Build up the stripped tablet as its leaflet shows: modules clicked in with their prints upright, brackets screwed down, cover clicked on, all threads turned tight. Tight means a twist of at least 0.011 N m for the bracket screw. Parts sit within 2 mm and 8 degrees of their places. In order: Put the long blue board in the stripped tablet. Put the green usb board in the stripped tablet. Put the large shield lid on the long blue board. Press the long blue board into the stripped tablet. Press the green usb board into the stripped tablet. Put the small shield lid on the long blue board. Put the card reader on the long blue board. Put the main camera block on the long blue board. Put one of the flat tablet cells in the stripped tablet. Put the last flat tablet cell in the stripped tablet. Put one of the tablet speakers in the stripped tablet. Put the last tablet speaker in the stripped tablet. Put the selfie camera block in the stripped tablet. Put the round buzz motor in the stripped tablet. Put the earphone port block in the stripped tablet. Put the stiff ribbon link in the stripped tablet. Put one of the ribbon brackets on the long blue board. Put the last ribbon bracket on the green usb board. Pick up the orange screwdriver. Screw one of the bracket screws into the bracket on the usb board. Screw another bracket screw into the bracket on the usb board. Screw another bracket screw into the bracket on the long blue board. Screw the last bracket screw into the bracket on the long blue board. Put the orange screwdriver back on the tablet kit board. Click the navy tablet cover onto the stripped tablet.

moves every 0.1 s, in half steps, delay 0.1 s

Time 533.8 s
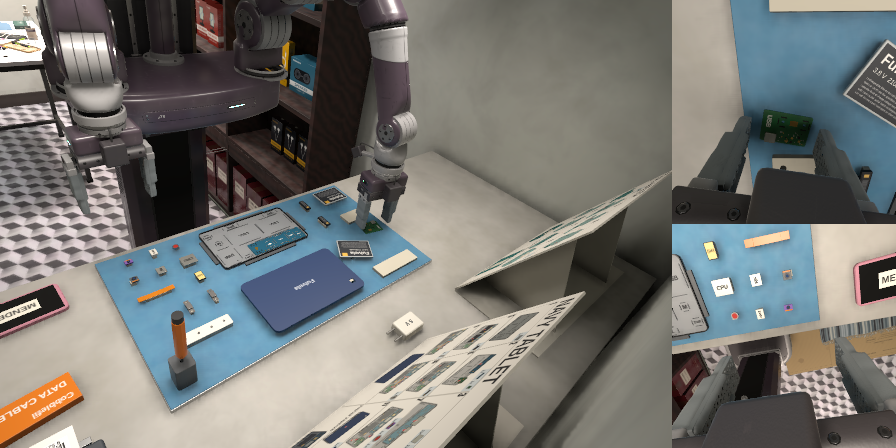C537 R423607389500600500424500435094e407485412 L542636434500600500413500450062e513517457

L496516500
L496512500
L496508500
hold
hold
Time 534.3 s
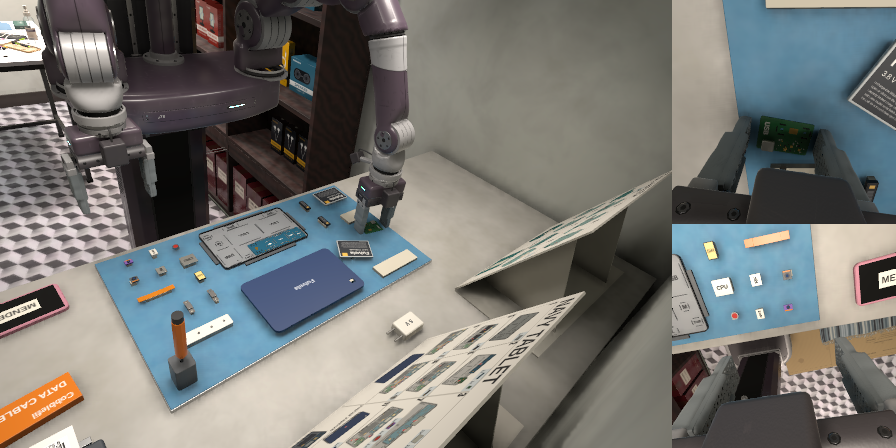C537 R423607389500600500424500435094e407485412 L542639434500600500413500450062e514520456

L498500501499500498485
hold
hold
hold
hold
hold
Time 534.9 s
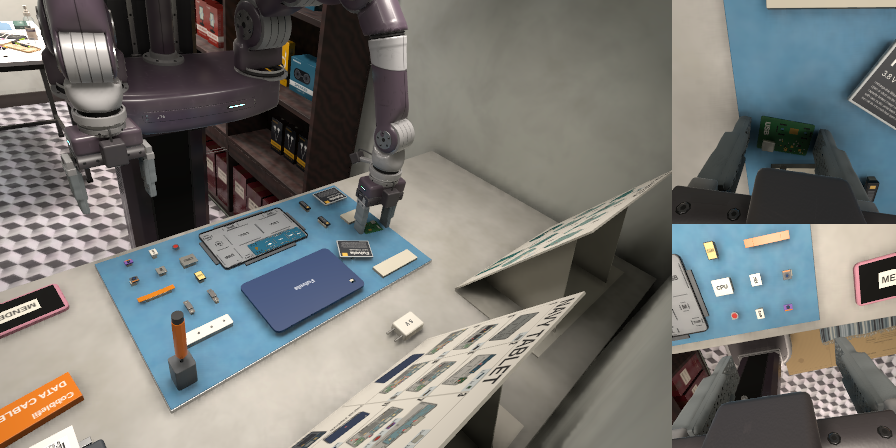C537 R423607389500600500424500435094e407485412 L542639434501600499413500450052e514520456

L496500500500500500496
hold
hold
hold
L496496500
L496478500
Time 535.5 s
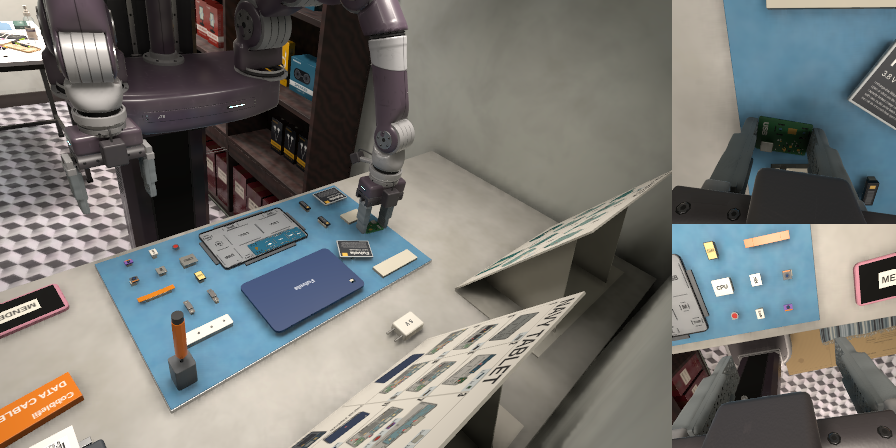C537 R423607389500600500424500435094e407485412 L542639434501600499413500450050e514520456

L494462499
L475462490500486500500
L453470478502470499500
L428484466503454501500
L411496458501442502500
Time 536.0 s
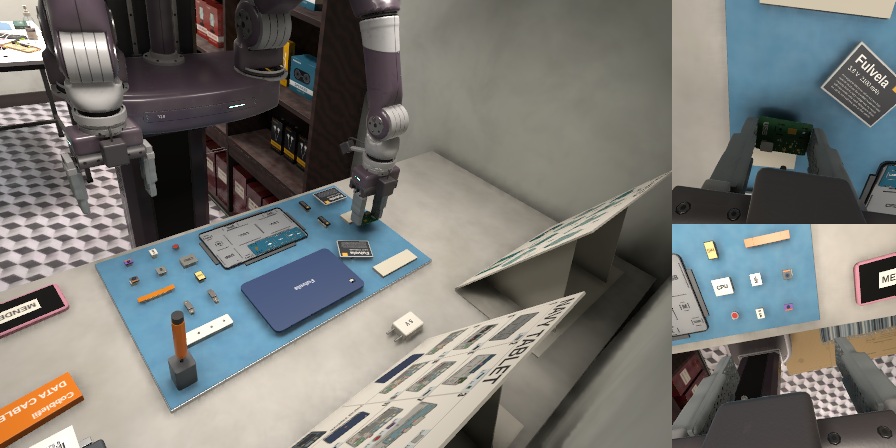C537 R423607389500600500424500435094e407485412 L535631431502600500422501437050e509513456

L404500455498436501500
L401500454498436501500
L403500453498436501500
L403502453498436501500
L401502454500436500500
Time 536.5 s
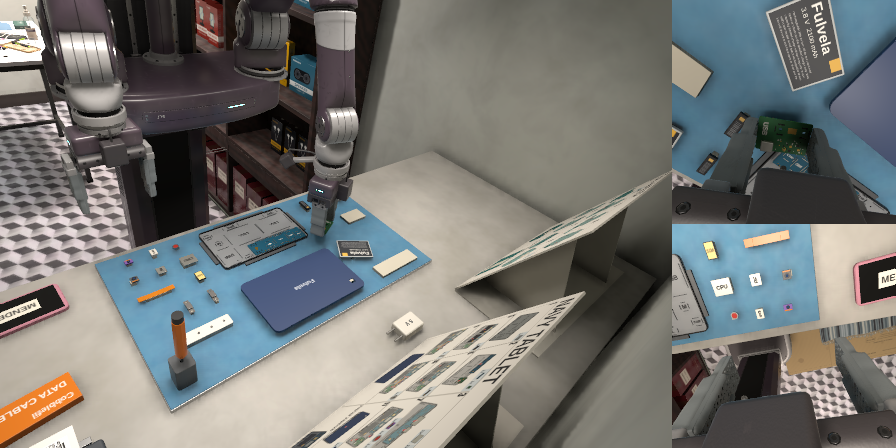C537 R423607389500600500424500435094e407485412 L510631418501600500471500404050e493511446

L401502454500436500500
L402502452498436501500
L402502452498434501500
L403502453498436501500
L406504454498438501500
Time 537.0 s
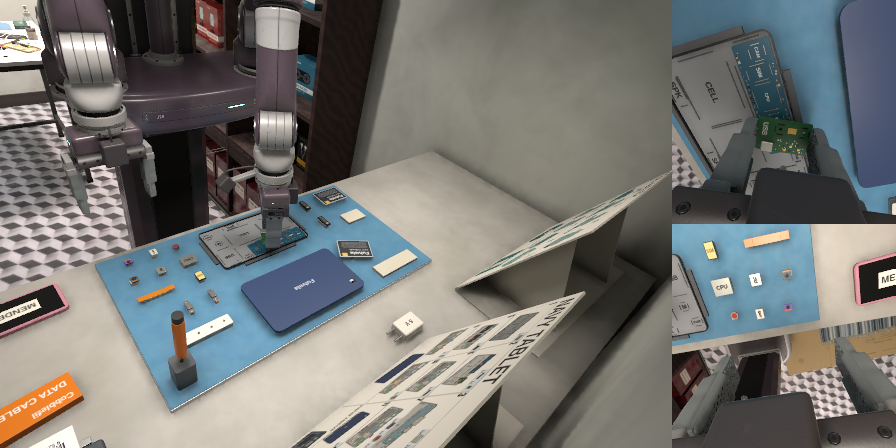C537 R423607388500600500424500435094e407485412 L484631404501600501532500405050e476513438

L416510459498444501500
L433518467498456501500
L461524480498474501500
L484526494
L496516500
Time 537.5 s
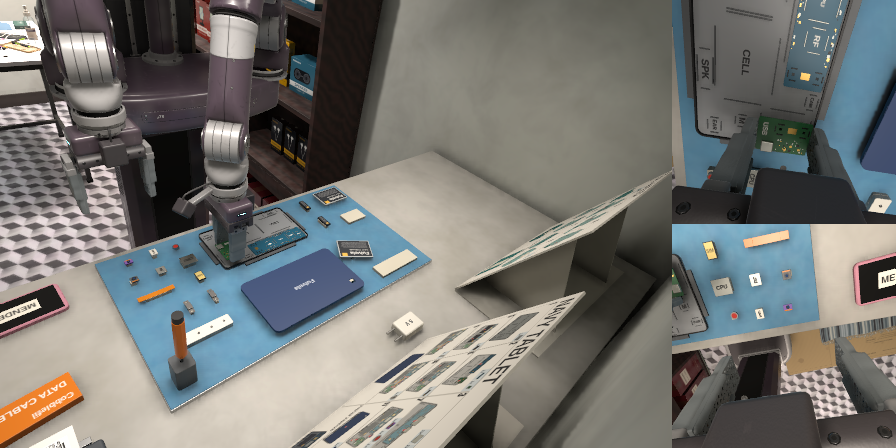C537 R423607388500600500424500435094e407485412 L468635396500600500565500424050e464518433

hold
hold
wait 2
L497502499
hold
L497502499
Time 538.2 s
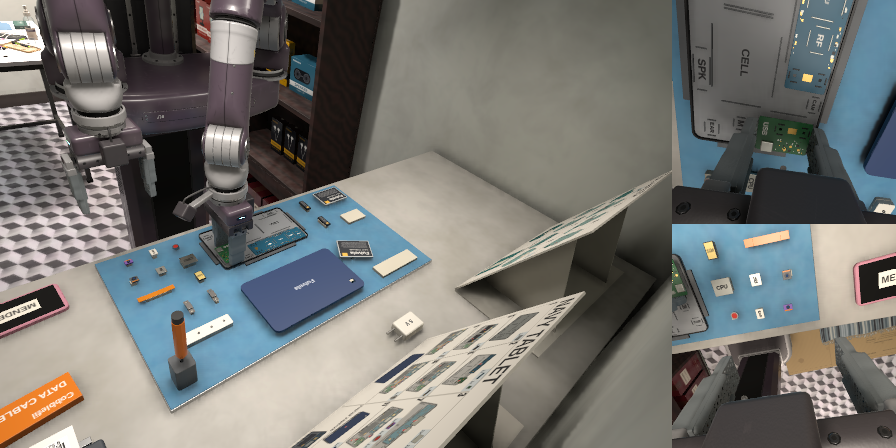C537 R423607389500600500424500435094e407485412 L468636396500600500565500424050e464520433

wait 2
L497500499
hold
L500504504
L504508507
L502508503
L498506501
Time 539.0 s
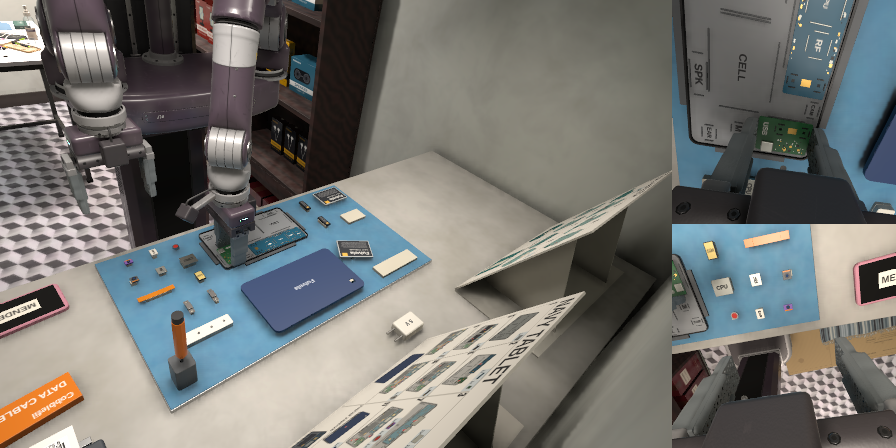C537 R423607389500600500424500435094e407485412 L469637396500600500565500424050e464521432

L496504500
L496506500
hold
L497504502502502499510
L497504502502502499504
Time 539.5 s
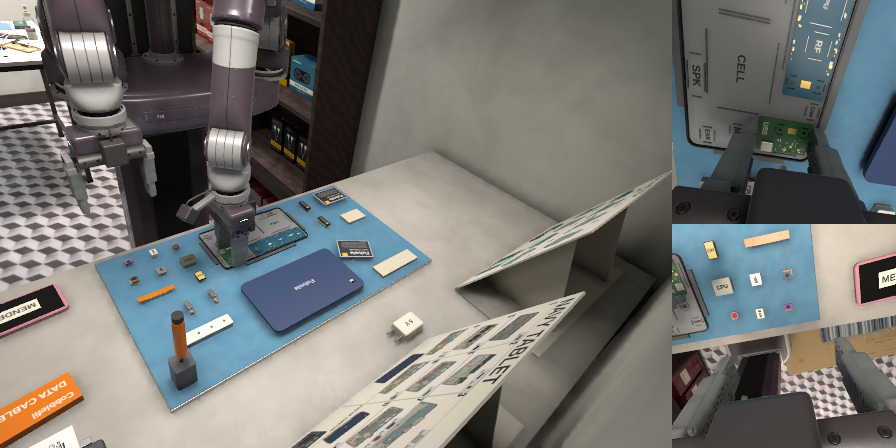C537 R423607389500600500424500435094e407485412 L469638396501600499565499424050e464521432

hold
R496500500
hold
hold
hold
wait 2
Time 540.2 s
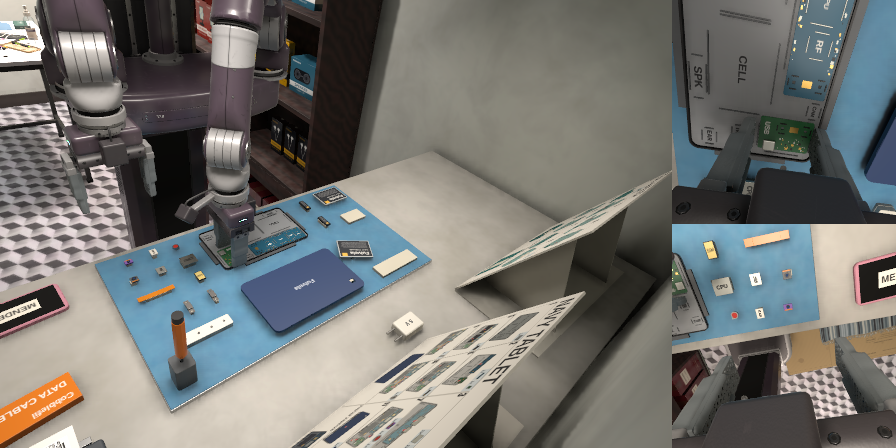C537 R423607389500600500424500435094e407485412 L468638396501600500565499424054e464521432

L499498498
L502494496
hold
L497498499
hold
L496500500500500500460
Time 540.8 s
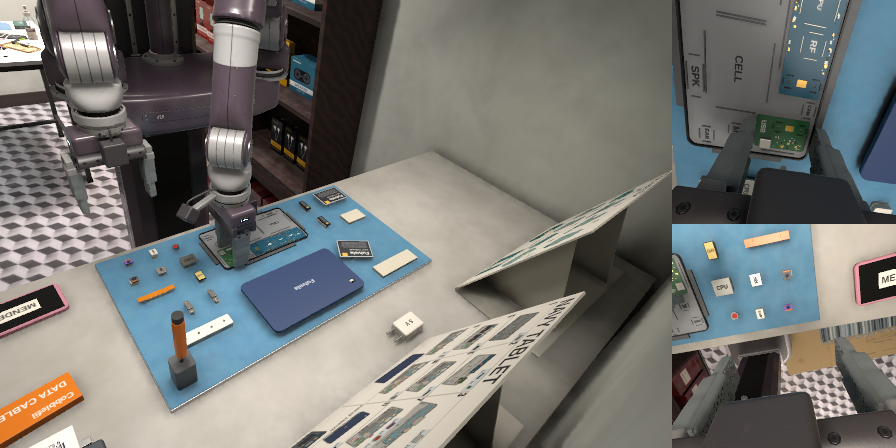C537 R423607389500600500424500435094e407485412 L469637396501600500565500424054e465520432

L497500499500500500460
L497500499500500500460
L497500502500500500485
hold
hold
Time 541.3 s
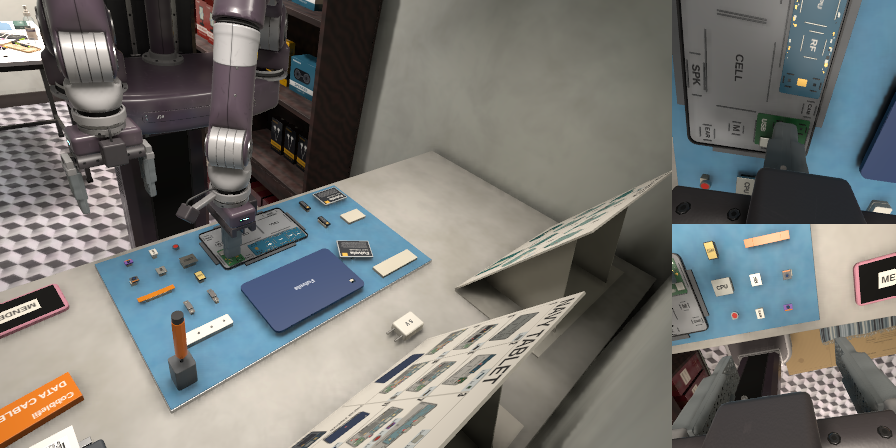C537 R423607389500600500424500435094e407485412 L469637396500600500565500424000e465520433

L497504499
L497508499
L497512499
L497512499
L497516502
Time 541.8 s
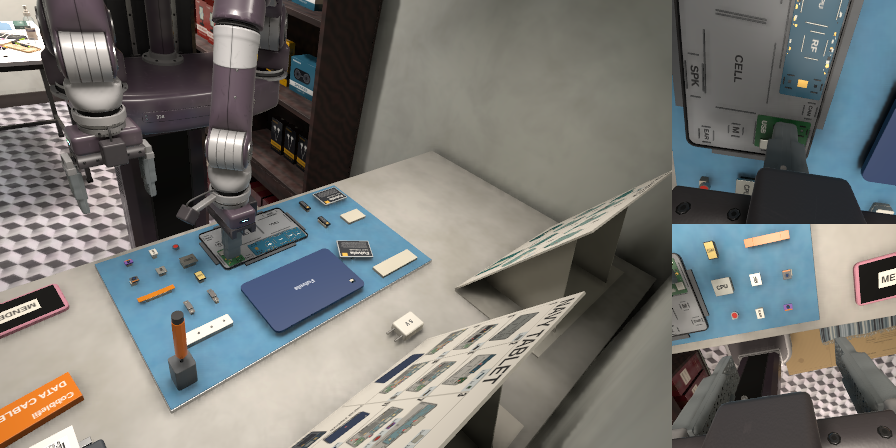C537 R423607389500600500424500435094e407485412 L469638396501600500565500424000e465521432

L497520502
L497522502
hold
hold
hold
L497526502
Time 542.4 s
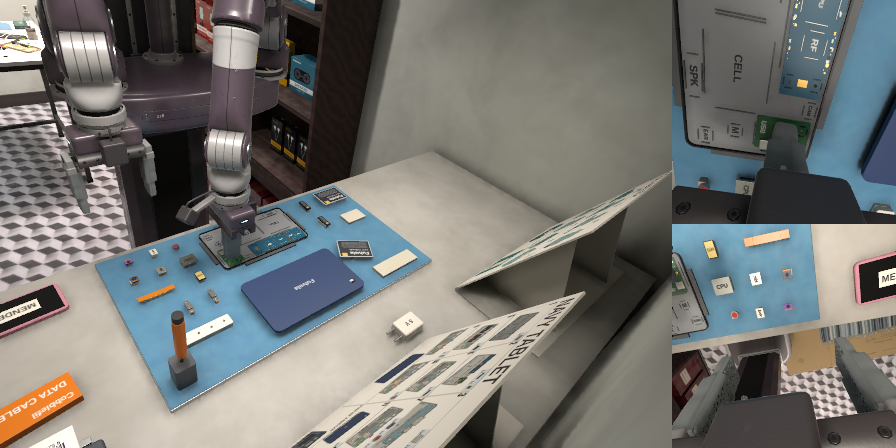C537 R422607389500600500424500435094e407485412 L469638396501600500565500424000e465522432

L497528502
hold
L497528502
hold
hold
R515516497500470500460 L498508504
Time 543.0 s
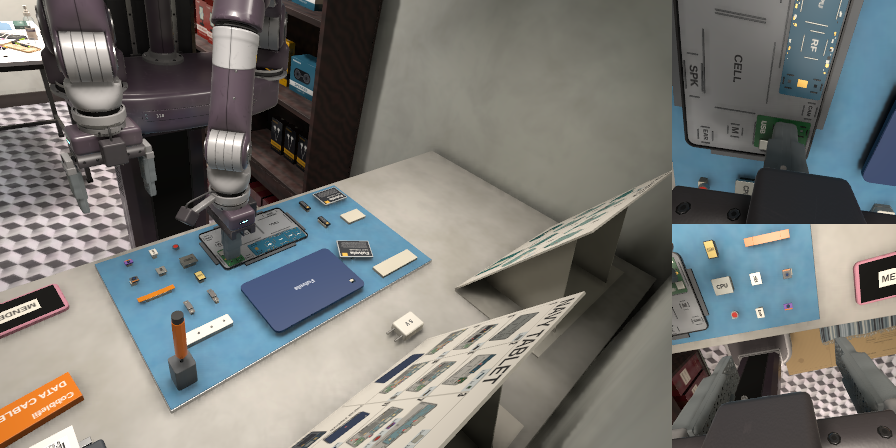C537 R422607389500600500424500435094e407485412 L469638396501600501565500424000e465522432

R532530498500440500460 L502486511498504501540
R545538499500418500460 L518470536498522501540
R550540503500406500478e539520482 L533460562500542500540e536446527
R552542507500402500500 L543460577500554500540
R553546504500400500500 L548464586500558500540
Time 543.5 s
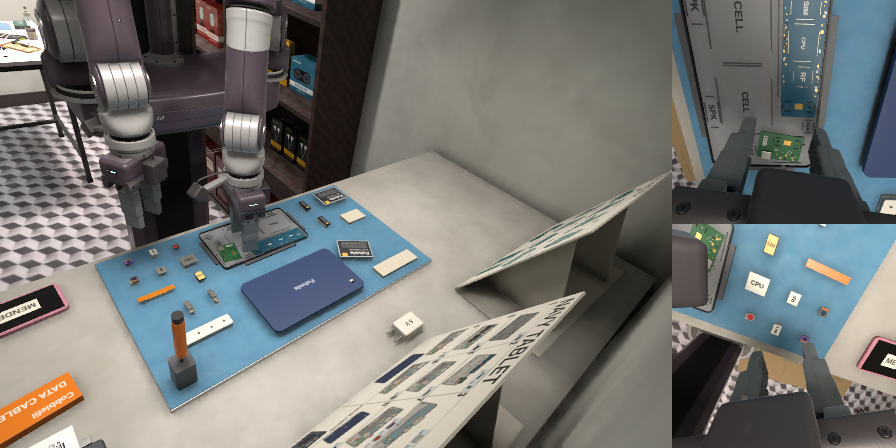C537 R434616388500600501481500402036e416491408 L475631405500600500547500412068e468514436

R552548500500400500500 L551468586500560500514
R549546499501406497500 L552470583502560499500
R540548500501426497500 L549468583502560499500
R527550501499448498500 L548466586502560499500
R513542501499472498500 L549466587502560499500
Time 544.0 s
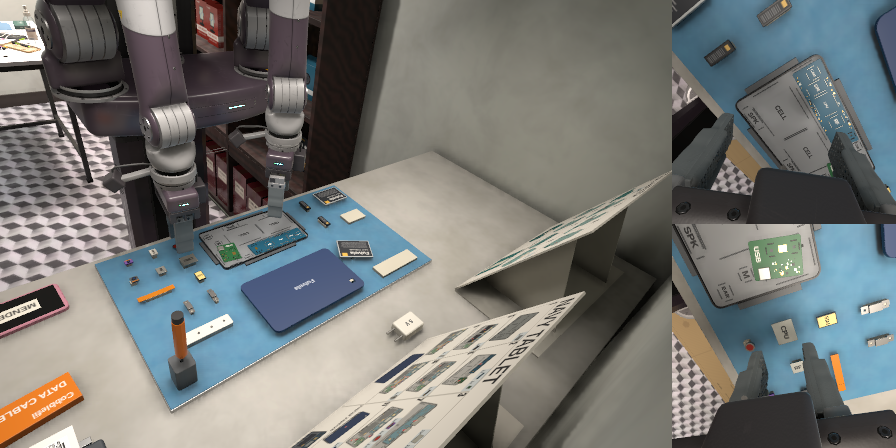C537 R447629389499600501558502419036e429503403 L489622428500600498492498400094e478500450

R503528501 L551468586503560498500
R497514499 L551468586503560498500
L549468583502558499500
L543472574502552499500
L537476564503544498500
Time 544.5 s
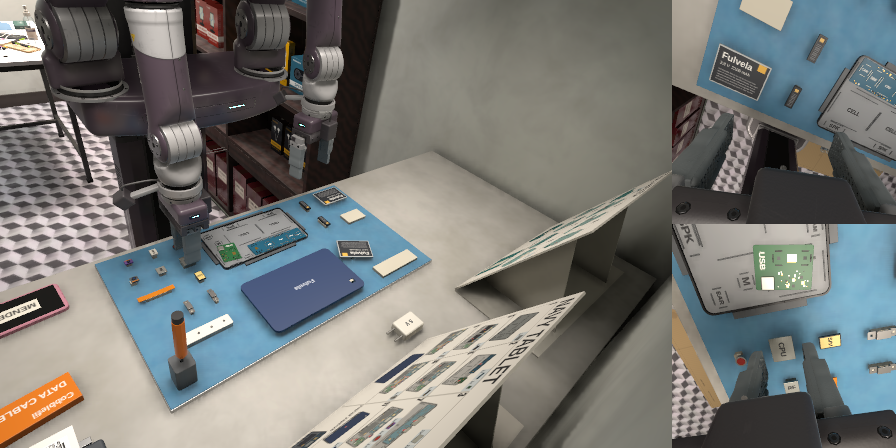C537 R449633389499600501564501423036e433509401 L503613451500600498440498420094e487490468

R497502499e521504491 L525482546503532498500e519496521
L513490527502518499500
L506496513502508499500
R496502500
hold
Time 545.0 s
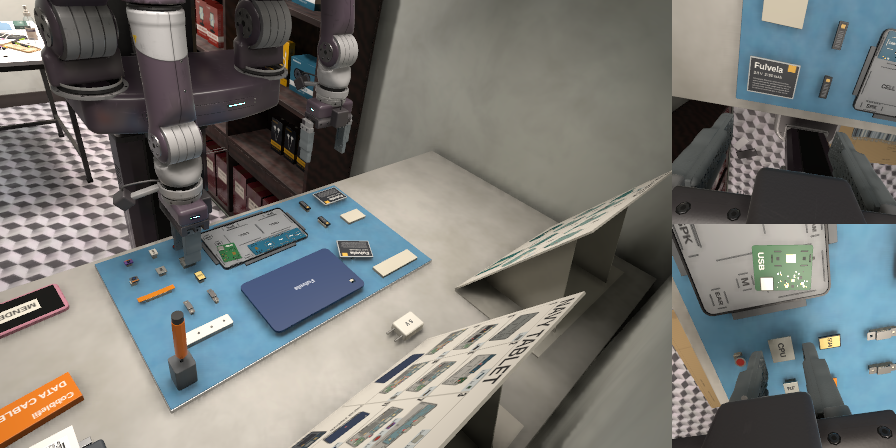C537 R449634389499600500564501423036e435508400 L509610460500600499425499434094e489487476

hold
hold
hold
hold
R500502500
hold
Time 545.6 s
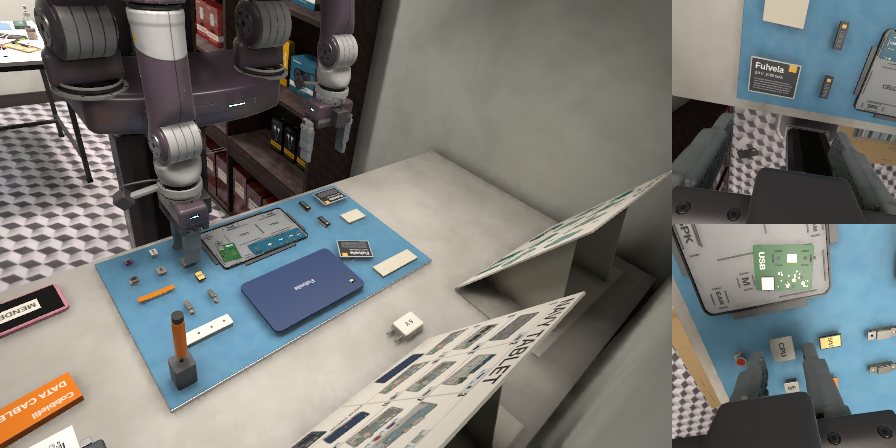C537 R449634389499600500564501423036e435508400 L509610460500600500425500434094e489487476

R497500499
hold
hold
R497512502
R496522505
R497522502502498499500
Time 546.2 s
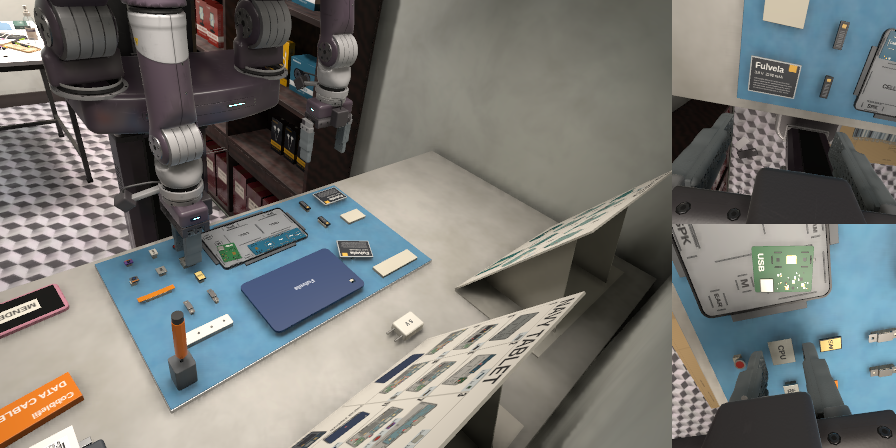C537 R449635389499600500564501423036e435509400 L509610460500600500425500434094e489487476

R496516500
R496510500
R497506502499500498500
hold
hold
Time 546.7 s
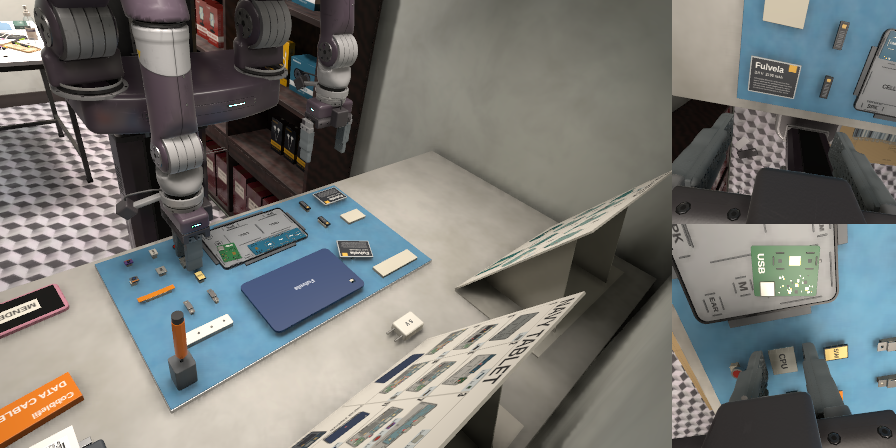C537 R449638389500600500565501424036e437512399 L509610460500600500425500434094e489487476

hold
R497500499500500500485
hold
R496502500
R496502500502500499496
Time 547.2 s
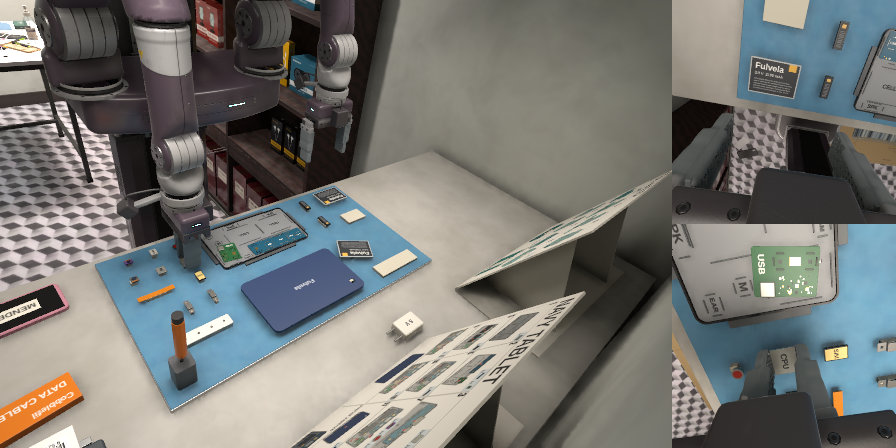C537 R449638389499600500565501424023e437512399 L509610460500600500425500434094e489487476

hold
hold
hold
R497500499
R497490499
R498472501
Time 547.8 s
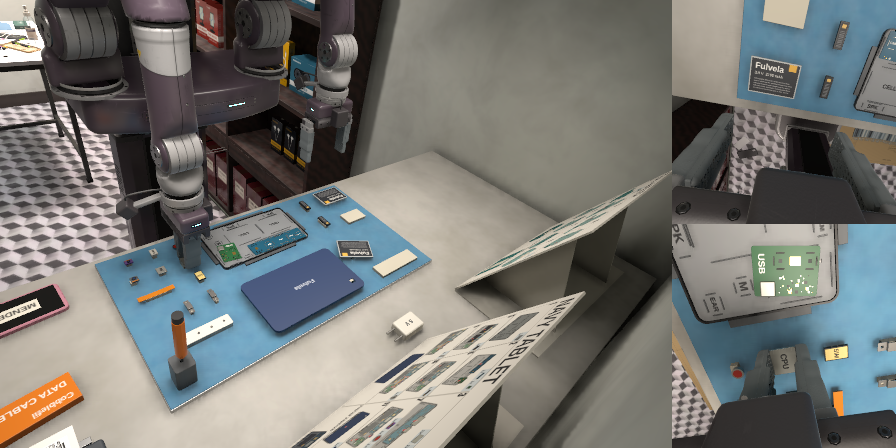C537 R449638389499600501565501424023e437512399 L509610460500600500425500434094e489487476

R512468511
R536476527
R560488537
R575496546
R580500550
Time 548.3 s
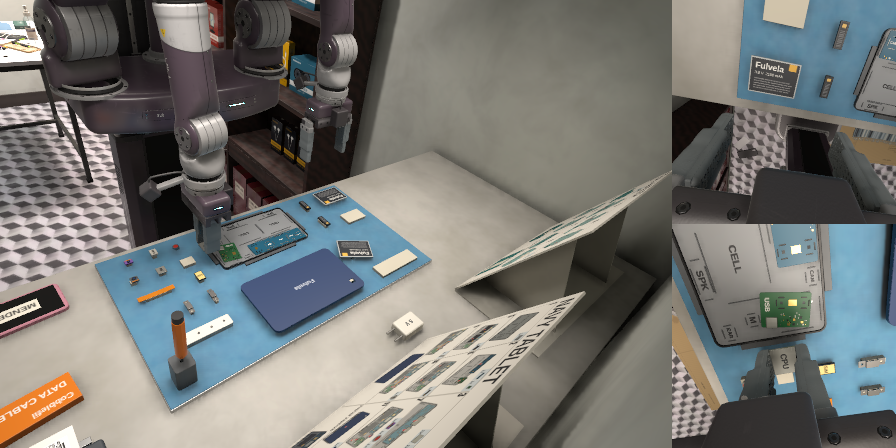C537 R459632395499600500565501424023e439507406 L509610460500600500425500434094e489487476

R583500551
R581500552
R581500552
R574506548
R561514539
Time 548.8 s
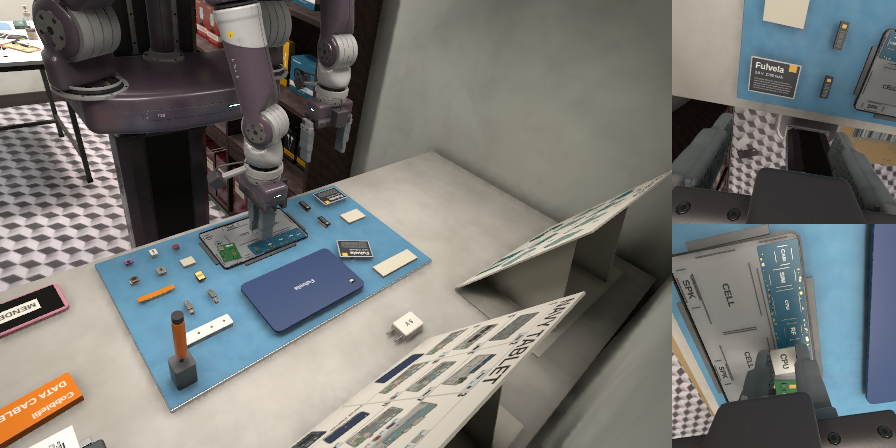C537 R482632408499600500565501424023e450511418 L509610460500600500425500434094e489487476

R538520525
R515524512
R500520504
hold
hold
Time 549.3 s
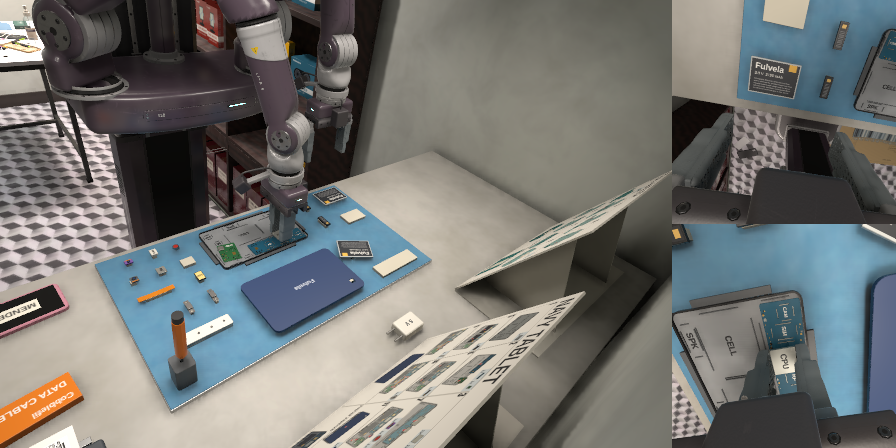C537 R490637413499600501565501424023e456517422 L509610460500600500425500434094e489487476

hold
hold
R500506496
R500510493
R500506496
R497502499
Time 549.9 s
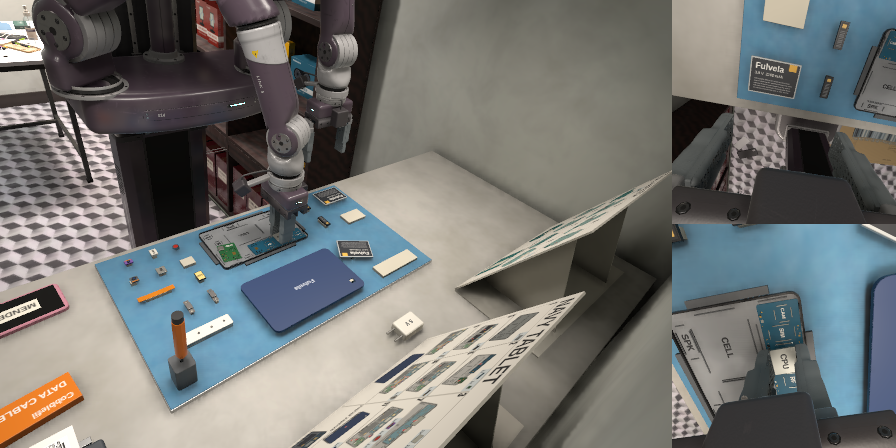C537 R490638412499600501565501424023e456518422 L509610460500600500425500434094e489487476

hold
R497502502499502498510
R498500501499502498505
R497500499500500500500
hold
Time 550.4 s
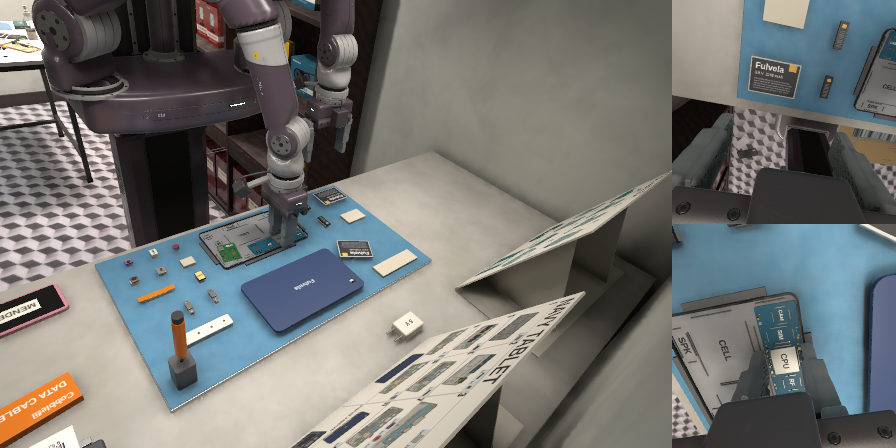C537 R490638412500600500564500423029e457518422 L509610460500600500425500434094e489487476

R496500500
R496494500
R496492500
R497494499
hold
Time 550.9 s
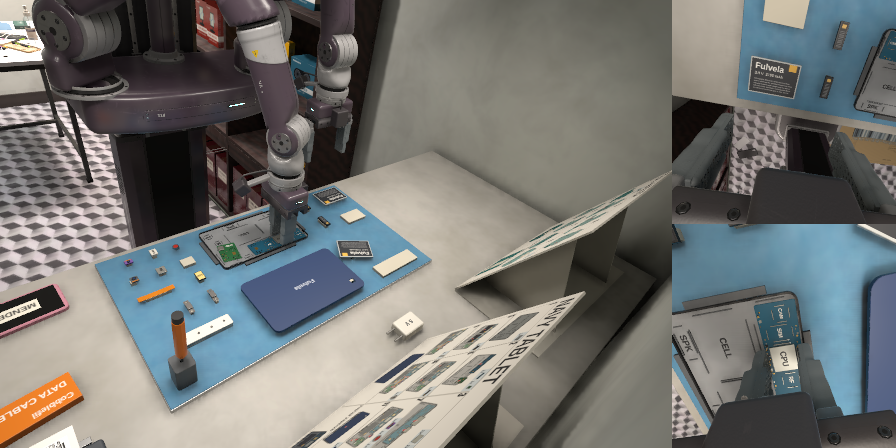C537 R490637412500600500564500424028e456518422 L509610460500600500425500434094e489487476

hold
hold
R496500500500500500472
hold
hold
hold
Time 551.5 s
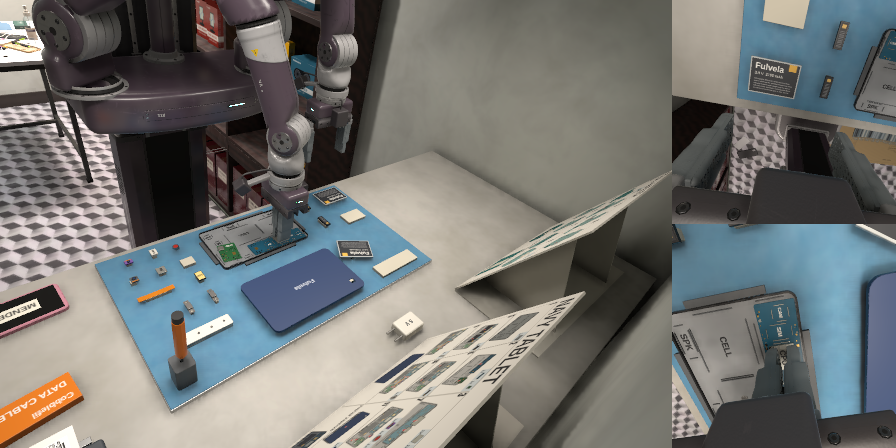C537 R490637412499600500564501424000e456517422 L509610460500600500425500434094e489487476

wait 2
R497504502
R497510502
R496512500
R496512500
R496514500
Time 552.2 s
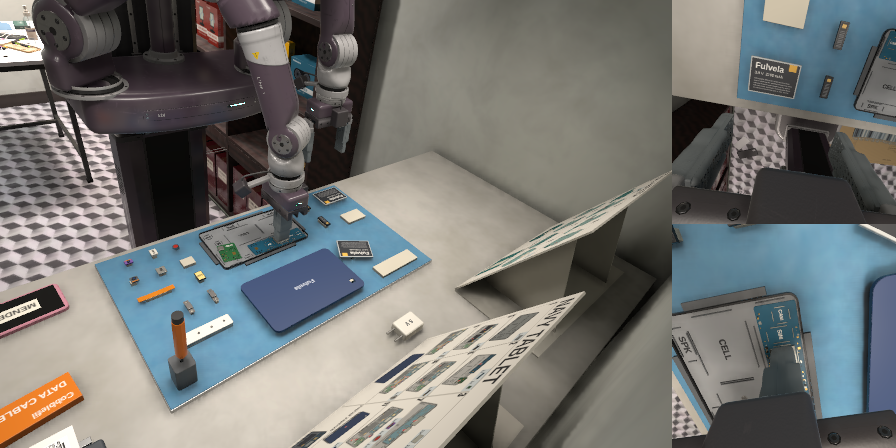C537 R490638412499600500564501424000e457519422 L509610460500600500425500434094e489487476

hold
hold
hold
hold
R496506500
R496500500
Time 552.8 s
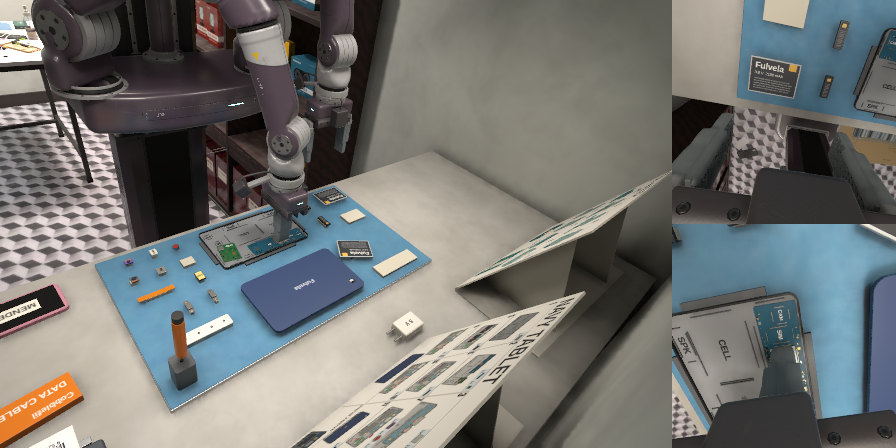C537 R490638412499600500564500424000e457519422 L509610460500600500425500434094e489487476

R497496499500502500500
R497492499500502500528
hold
hold
hold
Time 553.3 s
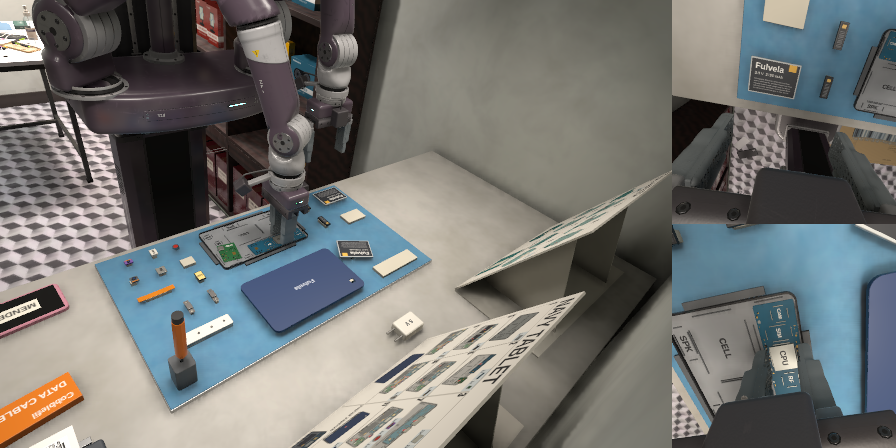C537 R490637412499600500564501423028e456518422 L509610460500600500425500434094e489487476

hold
R496500500
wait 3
R497506499496498498500
R497510499492496495500
R497508502
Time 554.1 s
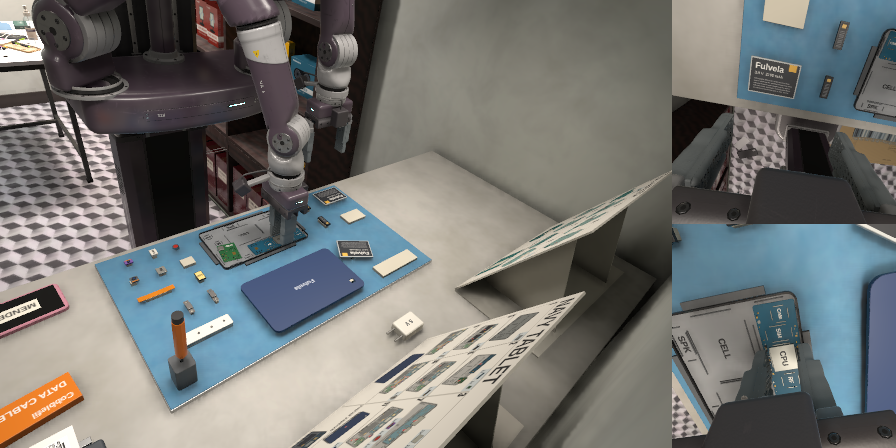C537 R490638412500600498565499424028e456518422 L509610460500600500425500434094e489487476

hold
hold
R497502499500500500492
hold
hold
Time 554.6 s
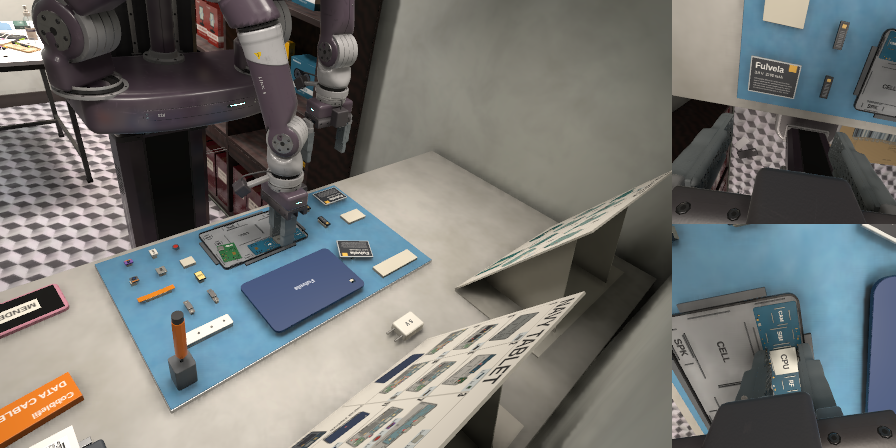C537 R490639412501600497565497424026e457519423 L509610460500600500425500434094e489487476

R496500500
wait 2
R497500499500500500496
hold
R496498500
R495496503503500501500
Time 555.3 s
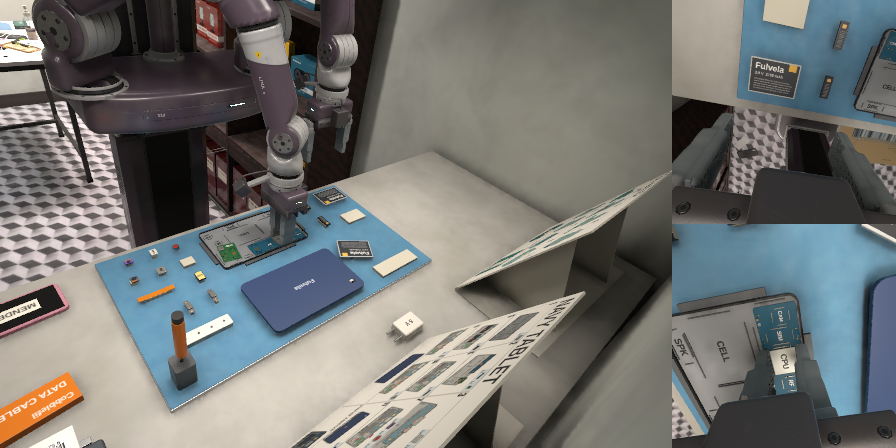C537 R490639412501600497565497424023e457519423 L509610460500600500425500434094e489487476

R496496505507498503500
R498498504
R497500502
hold
hold
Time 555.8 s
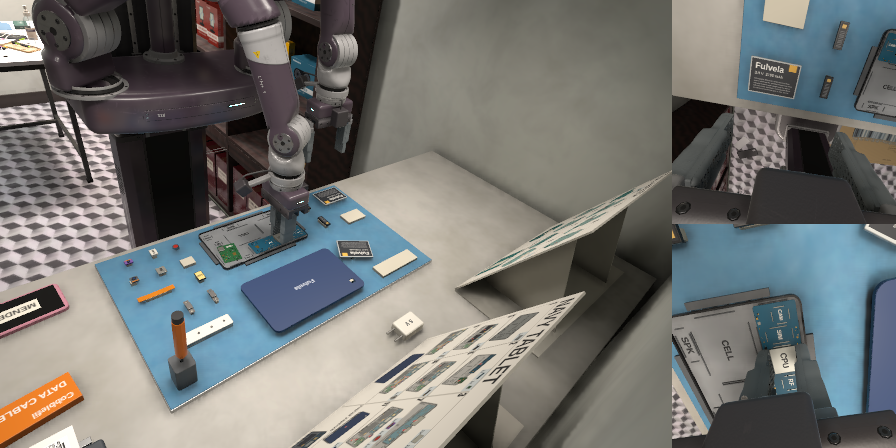C537 R490638413499600500566500425023e457518423 L509610460500600500425500434094e489487476

hold
R496502500
R497504499
R497504499
R496504500
hold
R496502500500500500510
